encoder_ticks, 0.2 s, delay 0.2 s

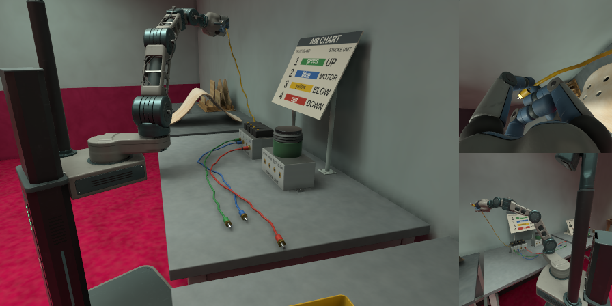R joints 34 -75 19 55 28 22 -137, 755 189 547, 96 25 -13, -27 73 -63, 0, tips 0 -15 156, -16 0 128, 0 0 147, 23 0 96. Torso joints 582. Base. Camera -270 -1094 420, 60 74 -31, 77 -63 -1
2440,1193,2262,2675,2369,2296,488,0,0,-15,156,-16,0,128,0,0,147,23,0,96,582,0,0,2048

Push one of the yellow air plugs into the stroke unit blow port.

2398,1121,2191,2689,2432,2244,486,0,0,11,137,-18,0,125,0,-7,146,23,0,98,582,0,0,2048
